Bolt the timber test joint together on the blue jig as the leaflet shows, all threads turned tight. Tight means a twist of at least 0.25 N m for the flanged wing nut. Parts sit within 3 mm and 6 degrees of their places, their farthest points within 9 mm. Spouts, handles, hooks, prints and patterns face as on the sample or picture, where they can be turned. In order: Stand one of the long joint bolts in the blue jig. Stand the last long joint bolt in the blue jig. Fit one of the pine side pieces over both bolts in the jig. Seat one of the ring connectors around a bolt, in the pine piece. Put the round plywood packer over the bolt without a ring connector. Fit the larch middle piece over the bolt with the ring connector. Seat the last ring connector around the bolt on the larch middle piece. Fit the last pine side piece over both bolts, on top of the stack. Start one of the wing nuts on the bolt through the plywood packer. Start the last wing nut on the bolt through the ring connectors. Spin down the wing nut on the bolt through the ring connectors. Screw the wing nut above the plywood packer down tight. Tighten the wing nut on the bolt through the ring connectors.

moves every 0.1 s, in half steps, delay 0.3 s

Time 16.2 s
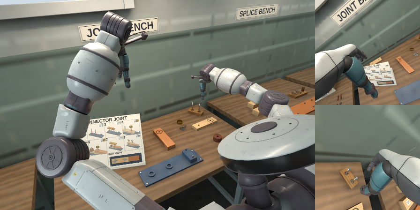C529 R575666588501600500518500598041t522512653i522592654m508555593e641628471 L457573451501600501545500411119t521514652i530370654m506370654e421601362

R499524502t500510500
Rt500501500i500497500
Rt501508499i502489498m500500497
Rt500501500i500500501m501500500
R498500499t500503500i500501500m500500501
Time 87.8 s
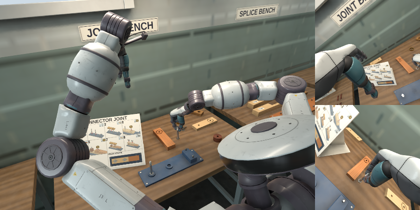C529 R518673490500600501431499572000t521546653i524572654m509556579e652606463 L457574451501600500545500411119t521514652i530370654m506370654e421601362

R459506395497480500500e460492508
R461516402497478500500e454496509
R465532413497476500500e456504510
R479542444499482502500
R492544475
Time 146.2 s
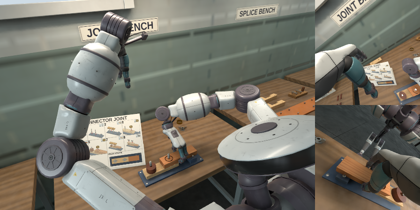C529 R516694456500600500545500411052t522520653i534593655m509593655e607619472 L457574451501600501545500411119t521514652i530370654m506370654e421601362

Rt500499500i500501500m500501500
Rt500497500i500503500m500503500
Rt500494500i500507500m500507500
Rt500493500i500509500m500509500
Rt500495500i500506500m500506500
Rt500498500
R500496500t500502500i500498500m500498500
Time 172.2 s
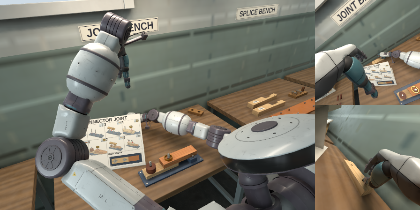C529 R430698542441579519425438524015t522542652i533578655m509578654e572670462 L457574451501600501545500411119t521514652i530370654m506370654e421601362

R568510514498498490500t498488502
R568510514496500492500t497487502
R568510512496500492500
R569512510495500491500t497486503
R569512510495498491500t498485503
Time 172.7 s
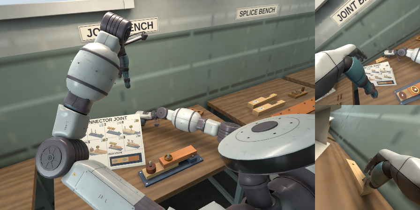C529 R446698545446582518422443524015t522542652i533578655m509578654e588670467 L457574451501600501545500411119t521514652i530370654m506370654e421601362

R569512510496498492500t498484503
R569512510498500490500t498483503
R569512510498500490500
R568512509495500491500t498482503
R566514507495500491500
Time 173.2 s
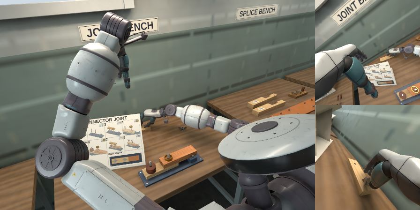C529 R463698547451586516418448525016t521542652i533578655m509578654e603668470 L457574451501600501545500411119t521514652i530370654m506370654e421601362

R565514506496500492500t499482503
R562512506496500492500t499481503
R555514506
R546514504498498493500t499481503
R536514503
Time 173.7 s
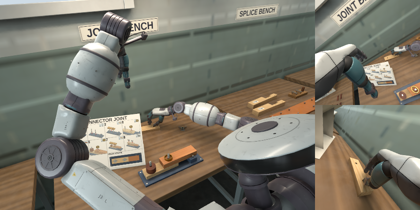C529 R479698548457589515415454527017t521540653i533578655m509578654e617666471 L457574451501600501545500411119t521514652i530370654m506370654e421601362

R529514503497500495500
R520514504
hold
hold
hold
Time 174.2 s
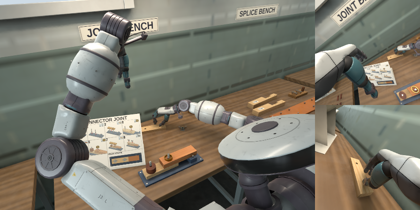C529 R489697548460591513413458527020t521537654i533578655m509578654e625665471 L457574451501600501545500411119t521514652i530370654m506370654e421601362

R503486503t498481501i500503500m500503500
R503470503498502499500t498477500i500507500m500506500
R499464502491516495500t499477499i500510500m500509500
R491468498483532489500t501497498i500511500m500510500
R481476495479544485500t501504499i500511500m500511500
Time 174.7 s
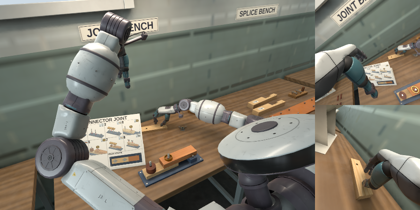C529 R490696549461591513413459528033t520526655i533579655m509580654e625664471 L457574451501600501545500411119t521514652i530370654m506370654e421601362

R477488494479548485500t501504499i500511500m500511500e468460508
R472500493480552484500t501497500i500511500m500511500e451476506
R467506493480556481500t501492500i500511500m500511500e435474504
R462508493482558480500t500490500i500511500m500511500e417466504
R464510491484558479500t500492500m500508500e408466500
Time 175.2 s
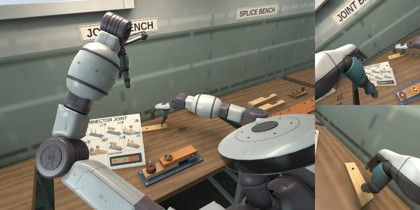C529 R487690548473596508424474559057t521518653i533596655m509596654e622652473 L457574451501600501545500411119t521514652i530370654m506370654e421601362

R469514490488558477500e404468494
R475514493491556477500e397472491
R483518496492546481500e415480487
R488516498496530486500e436492489
R496514499499516492500e464500494
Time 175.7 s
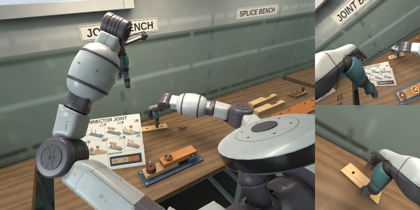C529 R480693546492600501461495592081t521507653i533609655m509609654e603645473 L457574451501600500545500411119t521514652i530370654m506370654e421601362

hold
hold
R501500498
Rt500502500m500499500
R506512499500502500500t500505500i500496500m500496500
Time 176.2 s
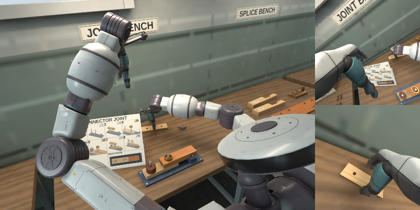C529 R478696545500600499479501598081t521507653i533609655m509609654e589643471 L457574451501600500545500411119t521514652i530370654m506370654e421601362

R511528496500504500500t500504500i500499500m500499500
R514540496500504500500t500501500
R507540498t500501500i500498500m500498500
R501528498t500504500
R498514499t500501500i501500500m500500501
